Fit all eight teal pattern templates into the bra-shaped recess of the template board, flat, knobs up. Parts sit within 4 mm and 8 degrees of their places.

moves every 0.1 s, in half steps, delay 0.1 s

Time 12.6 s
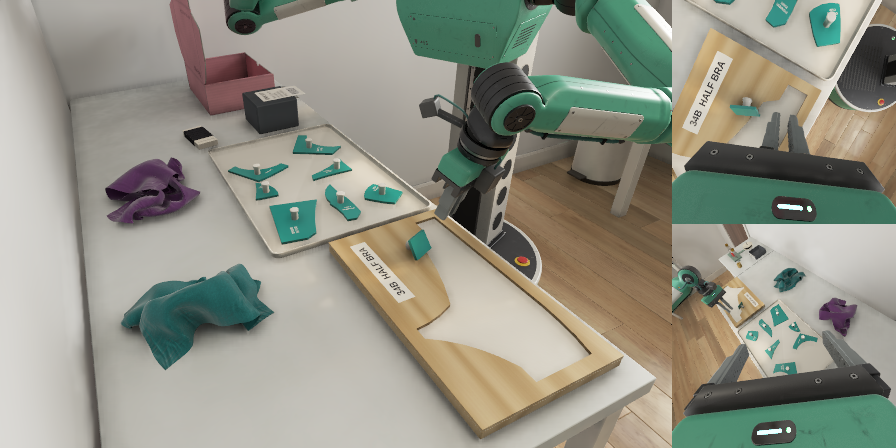C534 R465532519495564423401507512110e433566613 L538609414478595522571500571032e637576432

L487494497485498484500
L484496494479498479500
L481498491476496476500
L482498490474496475500
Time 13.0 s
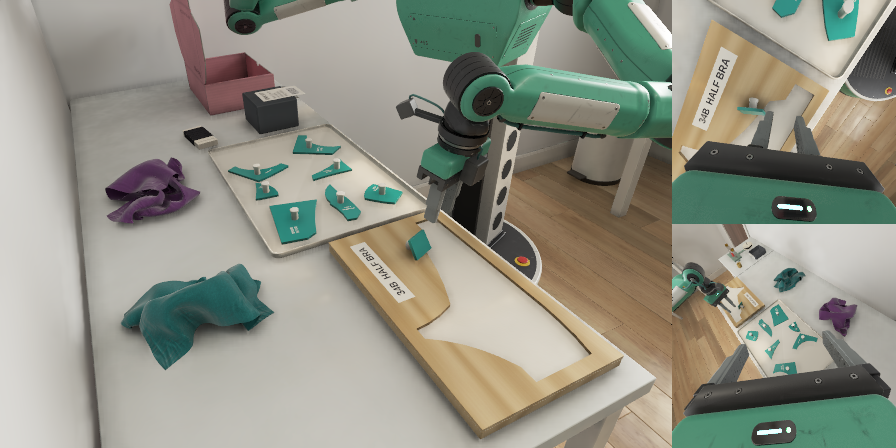C534 R465532519495564423401507512110e433566613 L535609413492599508569500572032e628574430

L481496491474498475500
L481496494474498475500e440466490
L482498493475496473500e443456490
L484496491477496475500e440456493
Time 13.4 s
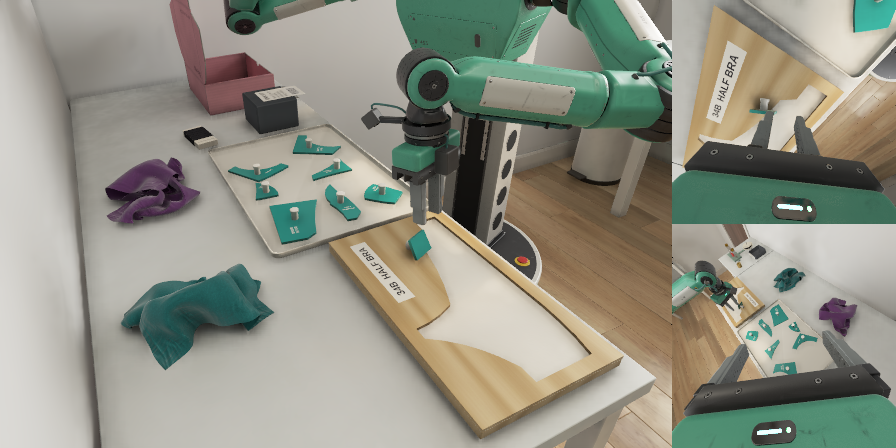C534 R465532519495564423401507512110e433566613 L530609410515598487567500574032e615567428

L482496493477496475500e436458498
L482498493475496473500e433456501
L481500494477498475500e432460505
L482502493477498475500e431464509
